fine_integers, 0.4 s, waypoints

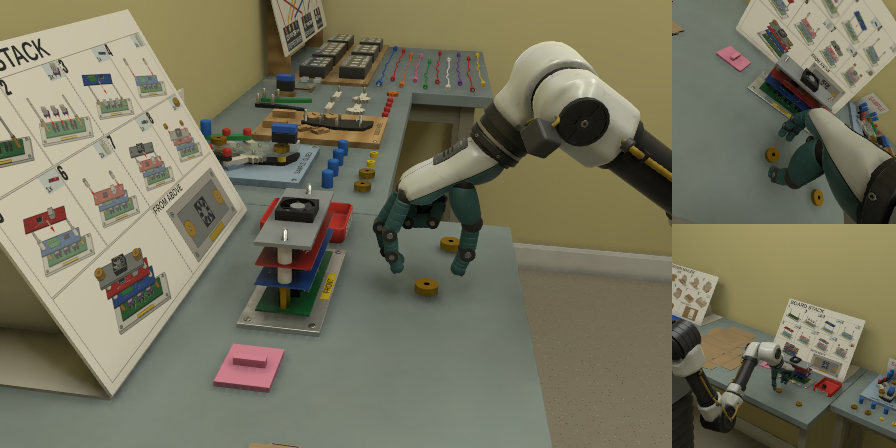R 507 -299 40, 0 0 -100, 99 -15 0, 50, tips 15 14 124, 24 79 125, 6 80 125, -10 41 66, -21 40 59. Base. Camera 613 376 372, -1 -92 -40, -100 -1 3
50712,-29882,4023,23809,20474,5,4992,1467,1443,12441,2387,7903,12542,624,7966,12521,-992,4051,6575,-2110,3953,5938,0,0,0

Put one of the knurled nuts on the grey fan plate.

50679,-29798,2317,23813,20481,-4,3993,1470,2048,12444,2387,7403,12542,624,7466,12521,-999,4116,6511,-2084,3956,5950,10,-1,3
